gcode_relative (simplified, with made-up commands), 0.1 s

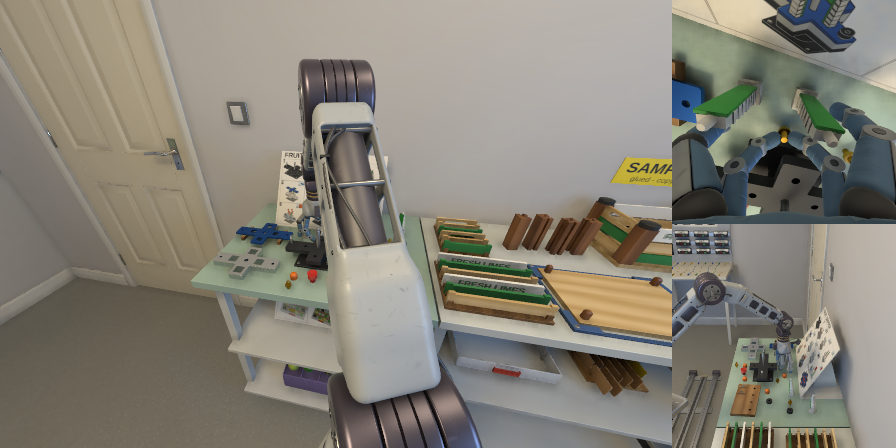R 791 -415 29, 0 0 -100, -70 -71 0, 105, tips 18 -62 146, 18 59 147, -18 12 146, -18 -12 146. Base. Head -52 31. Camera 295 119 511, 52 -68 -51, -79 -61 0

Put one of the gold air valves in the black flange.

G91 G1 X0.0 Y0.0 Z0.0 A0.0 B0.0 C0.0 S105.3
M100 (middle) 0.0 -1.2 -0.9
M100 (ring) 0.0 1.3 -0.9
